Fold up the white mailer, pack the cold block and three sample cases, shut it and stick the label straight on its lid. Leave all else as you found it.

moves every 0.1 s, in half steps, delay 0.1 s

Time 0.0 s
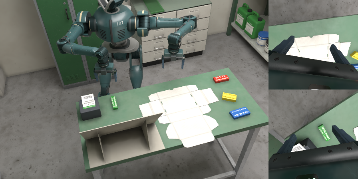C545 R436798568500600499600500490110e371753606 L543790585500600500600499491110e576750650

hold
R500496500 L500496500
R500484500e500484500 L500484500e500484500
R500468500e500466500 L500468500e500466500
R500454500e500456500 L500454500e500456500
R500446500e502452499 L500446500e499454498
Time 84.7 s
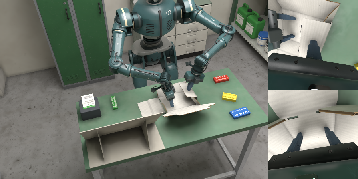C545 R535828544516599504473500596068e455761562 L567807552475597493593526525000e629748612

L545470510
L549468509
L551472508
L551476510
L552478512
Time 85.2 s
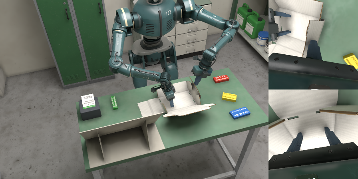C545 R535828544516599504473500596068e455761562 L580800555475597493593526525000e636744620

L547478509501500497500
L542476507500500496500
L527474504501500493500
L513474499503500492500
L503484497
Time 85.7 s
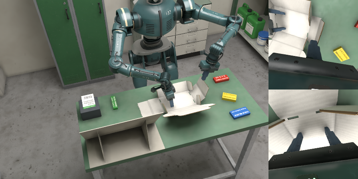C545 R535828544516599504473500596068e455761562 L588793558478597494594522525000e639741624

L501496497501500497500
hold
hold
R501512504 L494504496496516501540
R500494500501500497512 L485506495494530500500
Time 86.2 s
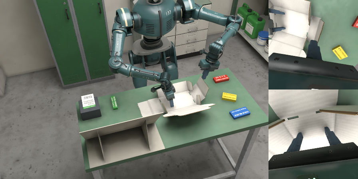C545 R535828544516599504473500596068e455761562 L588792557480598494595521521001e639740623

R497474499 L481506495491536499500
R494452496497502499500 L479504496491536499500e494498491
R487432501494502500500 L481504495491536499500e494496491
R481418506492500501530 L481504495491536499500
R470420512488500503500 L480506497492536501500
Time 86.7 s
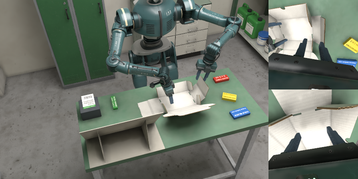C545 R533815544516599501473504596089e450755561 L582793556479598494597520487040e637740620

R461432516486500501500 L480508497490536502528
R444456522485500500500 L479508496489536500500
R433478527482500498500e424480520 L476508494489536500500
R439492524484500498500 L472508494489536500500
R455496518488500498500 L472508494490536502500
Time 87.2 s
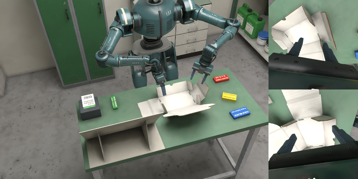C545 R520804549517598487474517595110e437749563 L577795555476597493588518457064e635742618

R476500510 L469510493490536502500
L467512492488534503500
L465512493488534503500
L463512493488534503500
L463512493487534501500e485504484
